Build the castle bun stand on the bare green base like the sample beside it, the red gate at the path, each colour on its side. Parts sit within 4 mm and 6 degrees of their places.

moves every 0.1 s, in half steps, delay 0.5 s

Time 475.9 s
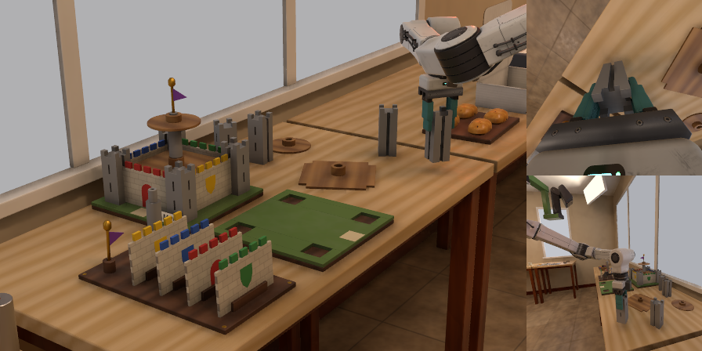C521 R603665760500600500404500474050e598600677

R432484396500534500500e512468414
R433484393500534500500e515468419
R434484395498534501500
R431482394498534501500
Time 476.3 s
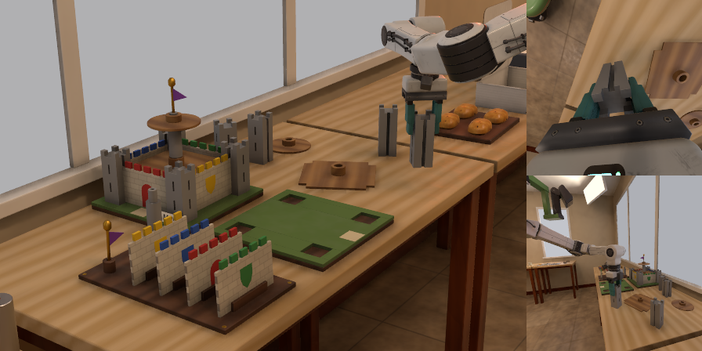C521 R587661735500600500400500500050e596593651

R431484394500534500500
R434486397500534500500
R437490402500532500500e517474456
R448500421498526501500
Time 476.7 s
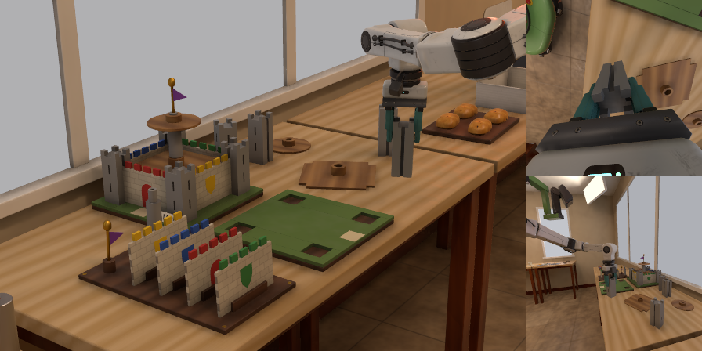C521 R572658712500600500403500526050e599587633

R463514440498520501500
R481530469
R493534488500504500500
R499524498
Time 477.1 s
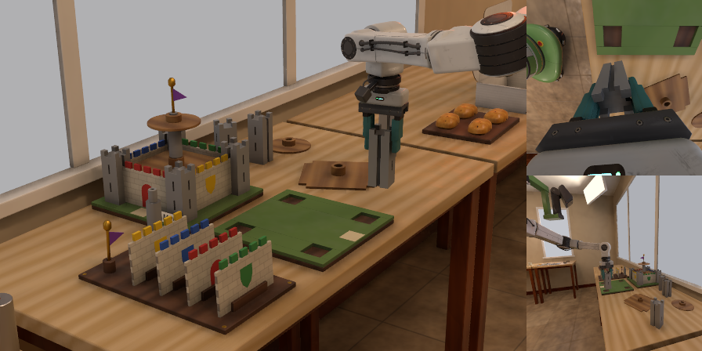C521 R558655690500600500413500549050e604582622

hold
hold
hold
hold
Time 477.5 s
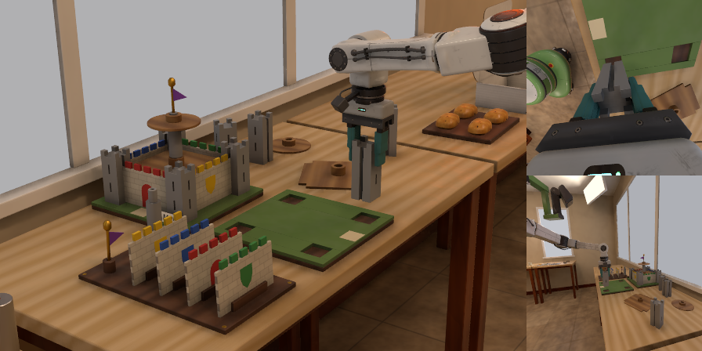C521 R551659679500600499419500559050e606584620

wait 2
R501500502
R502502504
R504506503
R503508501
R502510499
R500512500
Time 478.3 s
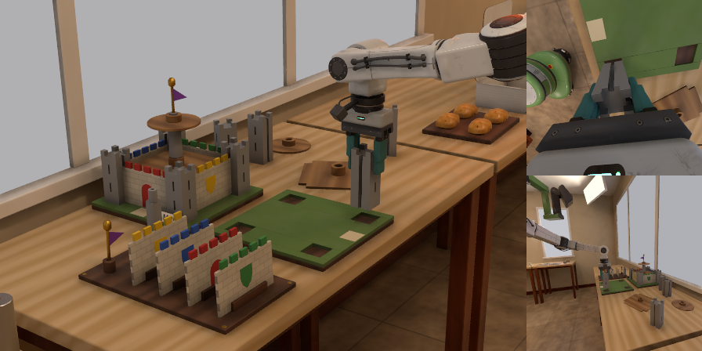C521 R551661679500600499419500559050e606584620

R500512500
R500510500
R500508500
R500510500
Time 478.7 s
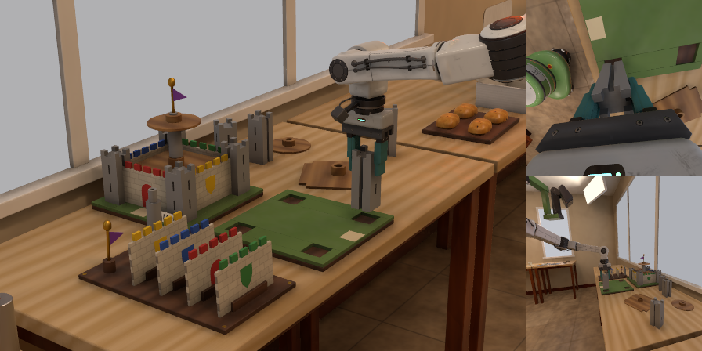C521 R551663680500600499419500559050e606585621

R500510500
R501510502
R503510501
R502510499
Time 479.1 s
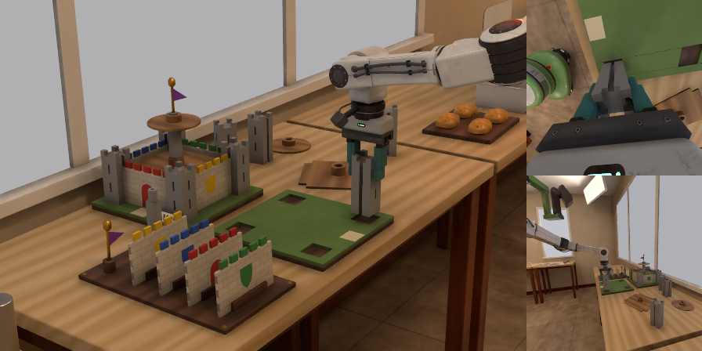C521 R551665680500600499419500559050e606587621

R499510498
R500510500
R503508501
R503504501
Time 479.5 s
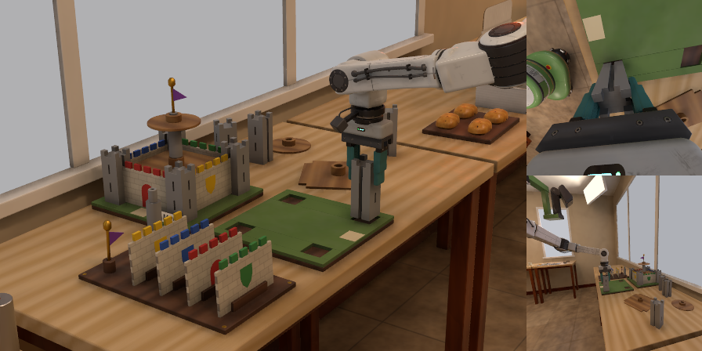C521 R551668680500600499419500559050e606588622

hold
hold
R502500499500500500515
hold
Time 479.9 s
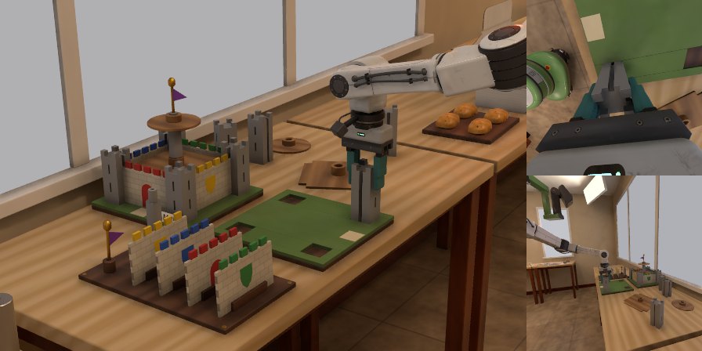C521 R551670680500600499419500559050e606589622

hold
hold
R500500500
hold
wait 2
